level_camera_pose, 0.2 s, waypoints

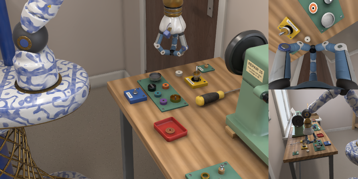R 117 650 1275, 0 100 0, -69 0 73, 14, tips 0 -17 132, 13 7 132, -11 6 132. Base. Camera 738, -1 53 85, 100 3 0
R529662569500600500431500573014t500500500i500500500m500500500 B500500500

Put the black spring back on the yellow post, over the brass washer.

R532661566500600500420500560000t500503498i496498498m504498498
